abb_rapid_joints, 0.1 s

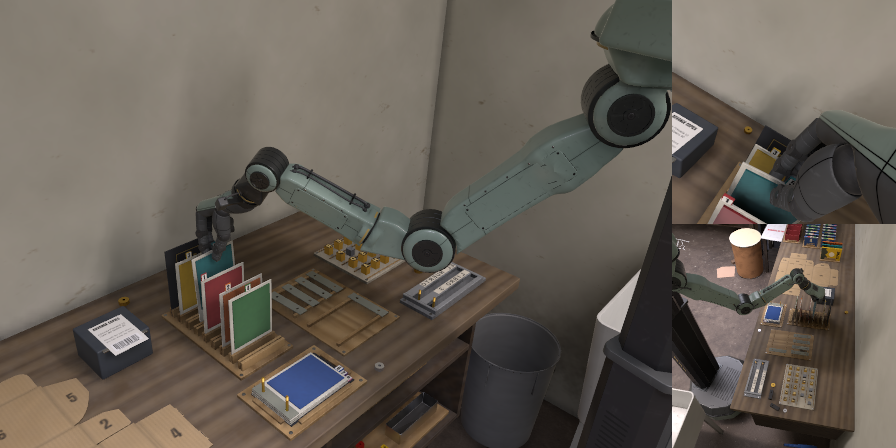R joints -42 38 77 -13 -78 32, 643 482 202, 0 14 -99, 98 20 3, 0, tips 19 46 149, 31 64 151, 8 66 150, -13 49 71. Torso joints 756. Base. Camera -426 928 899, 71 -51 -48, -57 -82 3
MoveAbsJ [-42.3,37.5,77.1,-13.2,-77.6,31.8], vmax, fine, tool0;
g_MoveTo 0.0;
Set_thumb [18.6,46.2,148.7];
Set_index [30.6,64.2,150.7];
Set_middle [7.9,65.7,149.8];
Set_ring [-13.3,49.1,71.3];
Set_torso [756.4];
Set_base [0.0,0.0,0.0];

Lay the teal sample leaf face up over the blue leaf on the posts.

MoveAbsJ [-42.1,41.0,80.5,-12.3,-84.8,29.8], vmax, fine, tool0;
Set_thumb [22.1,66.7,141.3];
Set_index [28.2,53.1,146.5];
Set_middle [7.3,58.0,146.1];
Set_ring [-13.3,49.8,68.8];
